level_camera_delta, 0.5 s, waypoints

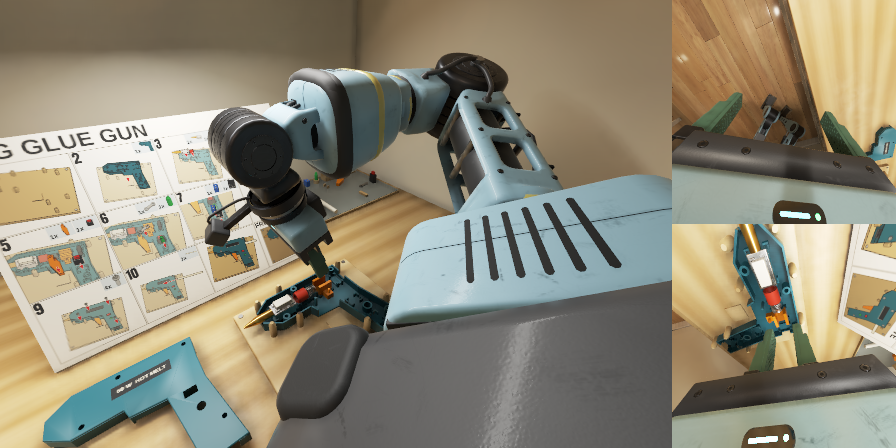R -33 290 330, 27 94 20, -60 0 80, 25. L -357 202 -229, 0 100 0, -8 0 100, 110. Base. Head -70 34. Camera 369, 0 55 83, 100 0 0

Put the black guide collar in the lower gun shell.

R504499512498508502497 L500500500 B500500500 E500500
